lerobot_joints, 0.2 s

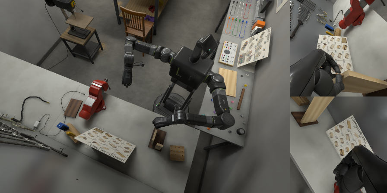R joints 95 80 -66 118 93 -78 2, 399 -332 331, 10 -14 -98, 82 58 0, 0, tips 21 44 80, 18 47 124, 6 44 74, -10 40 66, -23 39 60. L joints 98 35 -84 95 85 -54 -5, 538 39 297, 30 0 -96, -41 90 -13, 0, tips 17 -37 106, 19 -53 108, 7 -45 63, -10 -43 56, -22 -42 51. Torso joints 376. Base. Camera 785 110 1380, -33 -24 -91, -57 82 -1
{"right_j1.pos": 94.9, "right_j2.pos": 79.9, "right_j3.pos": -66.1, "right_j4.pos": 118.1, "right_j5.pos": 93.0, "right_j6.pos": -78.3, "right_j7.pos": 1.7, "right_grip.pos": 0, "right_thumb_x.pos": 21.1, "right_thumb_y.pos": 44.2, "right_thumb_z.pos": 80.3, "right_index_x.pos": 17.5, "right_index_y.pos": 46.9, "right_index_z.pos": 124.2, "right_middle_x.pos": 5.8, "right_middle_y.pos": 43.7, "right_middle_z.pos": 74.5, "right_ring_x.pos": -10.2, "right_ring_y.pos": 39.9, "right_ring_z.pos": 66.0, "right_little_x.pos": -22.6, "right_little_y.pos": 39.2, "right_little_z.pos": 60.1, "left_j1.pos": 98.0, "left_j2.pos": 34.5, "left_j3.pos": -84.3, "left_j4.pos": 95.1, "left_j5.pos": 85.3, "left_j6.pos": -54.1, "left_j7.pos": -5.1, "left_grip.pos": 0, "left_thumb_x.pos": 17.4, "left_thumb_y.pos": -37.4, "left_thumb_z.pos": 106.1, "left_index_x.pos": 19.0, "left_index_y.pos": -52.7, "left_index_z.pos": 108.2, "left_middle_x.pos": 6.6, "left_middle_y.pos": -45.4, "left_middle_z.pos": 63.0, "left_ring_x.pos": -10.0, "left_ring_y.pos": -42.7, "left_ring_z.pos": 56.0, "left_little_x.pos": -21.9, "left_little_y.pos": -41.5, "left_little_z.pos": 50.8, "t1.pos": 376.3, "forward.pos": 0.0, "left.pos": 0.0, "turn_left.pos": 0.0}

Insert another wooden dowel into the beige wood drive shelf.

{"right_j1.pos": 94.9, "right_j2.pos": 79.9, "right_j3.pos": -66.1, "right_j4.pos": 118.0, "right_j5.pos": 93.0, "right_j6.pos": -78.3, "right_j7.pos": 1.7, "right_grip.pos": 0, "right_thumb_x.pos": 21.7, "right_thumb_y.pos": 43.6, "right_thumb_z.pos": 80.6, "right_index_x.pos": 17.3, "right_index_y.pos": 47.5, "right_index_z.pos": 125.3, "right_middle_x.pos": 5.8, "right_middle_y.pos": 43.7, "right_middle_z.pos": 74.4, "right_ring_x.pos": -10.3, "right_ring_y.pos": 39.9, "right_ring_z.pos": 65.9, "right_little_x.pos": -22.4, "right_little_y.pos": 39.3, "right_little_z.pos": 60.5, "left_j1.pos": 96.5, "left_j2.pos": 34.7, "left_j3.pos": -84.9, "left_j4.pos": 95.5, "left_j5.pos": 84.0, "left_j6.pos": -53.0, "left_j7.pos": -4.9, "left_grip.pos": 0, "left_thumb_x.pos": 21.5, "left_thumb_y.pos": -62.3, "left_thumb_z.pos": 87.9, "left_index_x.pos": 25.0, "left_index_y.pos": -29.7, "left_index_z.pos": 88.2, "left_middle_x.pos": 6.6, "left_middle_y.pos": -45.4, "left_middle_z.pos": 62.9, "left_ring_x.pos": -10.0, "left_ring_y.pos": -43.5, "left_ring_z.pos": 56.0, "left_little_x.pos": -21.6, "left_little_y.pos": -41.5, "left_little_z.pos": 50.7, "t1.pos": 376.2, "forward.pos": -0.1, "left.pos": 0.1, "turn_left.pos": 0.0}
